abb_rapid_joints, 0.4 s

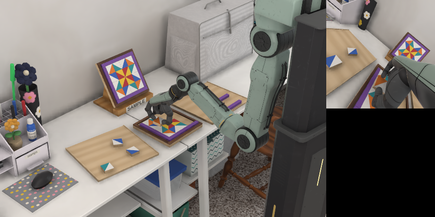R joints -6 -1 114 5 -76 -7, 557 84 71, 0 1 -100, 97 23 0, 20, tips 23 29 129, 23 82 131, 8 54 76, -13 52 68. Torso joints 624. Base. Camera -896 1241 1283, 66 -54 -53, -63 -78 1
MoveAbsJ [-5.6,-0.6,113.7,5.2,-76.1,-7.2], vmax, fine, tool0;
g_MoveTo 19.9;
Set_thumb [22.7,28.9,129.1];
Set_index [22.7,82.1,130.8];
Set_middle [8.3,53.7,76.2];
Set_ring [-13.4,51.7,68.0];
Set_torso [623.8];
Set_base [0.0,0.0,0.0];

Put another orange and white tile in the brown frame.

MoveAbsJ [10.6,-3.9,114.6,12.3,-75.6,-19.7], vmax, fine, tool0;
g_MoveTo 4.5;
Set_thumb [22.8,32.5,127.6];
Set_index [23.8,77.4,129.4];
Set_middle [8.3,53.8,76.1];
Set_ring [-13.3,51.8,68.0];
Set_base [-0.2,0.0,0.0];
